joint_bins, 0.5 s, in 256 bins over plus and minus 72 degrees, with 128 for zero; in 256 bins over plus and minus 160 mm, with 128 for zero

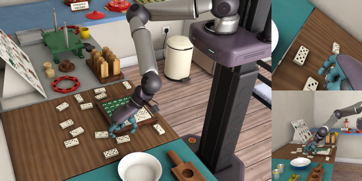R joints 38 104 64 103 29 -67 -86, 542 105 30, 0 0 -100, 99 -11 0, 38, tips 15 10 114, 15 83 115, 6 43 74, -10 40 66, -21 39 60. Torso joints 812. Base. Camera 910 896 869, -38 -72 -58, -89 45 3

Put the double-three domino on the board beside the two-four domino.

126 133 126 123 124 128 131 101 128 128 128 128 128 128 128 128 128 128 128 128 128 128 128 128 128 128 128
